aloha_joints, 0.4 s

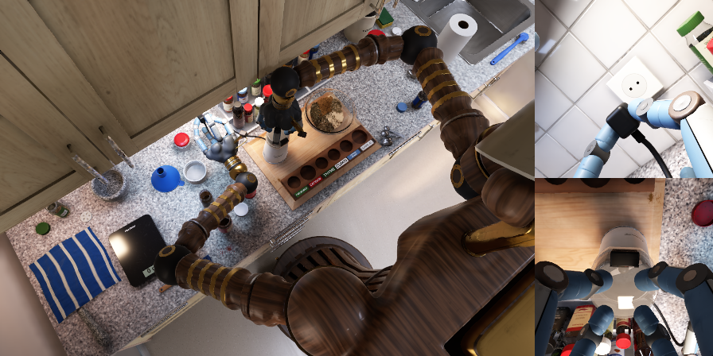R joints 36 79 -92 115 79 -93 35, 585 -65 228, 0 0 -100, 72 69 0, 40, tips 0 -30 179, 29 0 179, 0 29 179, -30 0 179. L joints 40 58 -124 94 -56 -78 -150, 800 112 169, 99 -2 16, -2 -100 1, 19, tips 0 20 178, 116 0 177, 0 -19 178, -116 0 177. Torso joints 522. Base. Camera 171 337 1333, 25 -23 -94, -60 -80 3
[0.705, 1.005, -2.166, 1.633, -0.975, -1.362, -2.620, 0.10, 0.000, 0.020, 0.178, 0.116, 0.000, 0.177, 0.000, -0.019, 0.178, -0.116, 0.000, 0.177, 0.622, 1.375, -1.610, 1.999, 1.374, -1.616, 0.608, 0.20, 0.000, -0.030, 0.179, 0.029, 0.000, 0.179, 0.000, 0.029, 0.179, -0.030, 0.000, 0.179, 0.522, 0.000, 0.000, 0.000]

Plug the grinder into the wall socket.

[0.692, 1.005, -2.156, 1.606, -0.979, -1.353, -2.604, 0.02, 0.000, -0.010, 0.158, 0.116, 0.000, 0.177, 0.000, 0.023, 0.146, -0.115, 0.000, 0.177, 0.623, 1.367, -1.622, 1.997, 1.361, -1.608, 0.607, 0.20, 0.000, -0.030, 0.179, 0.030, 0.000, 0.180, 0.000, 0.029, 0.179, -0.030, 0.000, 0.179, 0.522, 0.000, 0.000, 0.000]
